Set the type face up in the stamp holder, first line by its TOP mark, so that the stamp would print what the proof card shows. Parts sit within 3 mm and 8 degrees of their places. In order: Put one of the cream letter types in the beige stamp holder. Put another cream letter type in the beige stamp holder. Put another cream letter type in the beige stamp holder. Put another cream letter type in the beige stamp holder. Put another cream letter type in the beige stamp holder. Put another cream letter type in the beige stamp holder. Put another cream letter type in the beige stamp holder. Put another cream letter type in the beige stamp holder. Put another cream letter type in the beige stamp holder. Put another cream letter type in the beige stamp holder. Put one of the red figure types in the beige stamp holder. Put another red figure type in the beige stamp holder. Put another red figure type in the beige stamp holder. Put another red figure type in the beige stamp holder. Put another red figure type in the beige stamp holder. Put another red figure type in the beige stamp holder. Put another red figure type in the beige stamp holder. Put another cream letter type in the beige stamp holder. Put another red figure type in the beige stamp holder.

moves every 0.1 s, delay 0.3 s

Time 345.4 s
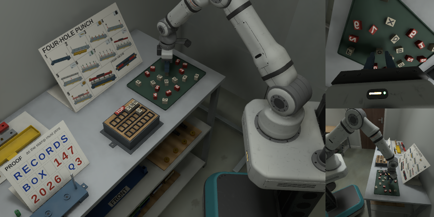C549 R510788559500600499495499400030e553661515

R500511500
R500508500
R500503500
hold
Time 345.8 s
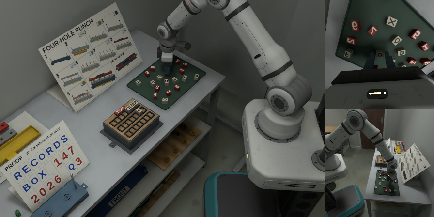C549 R510793560500600500494500400030e552664516

R500500500500500500470
hold
hold
hold
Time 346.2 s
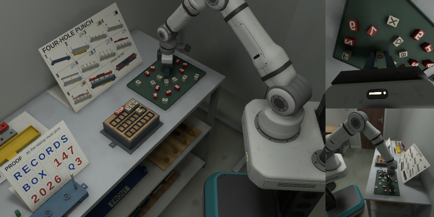C549 R510795560500600500494500400030e551665517

hold
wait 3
R500496500
R500490500
R500478499
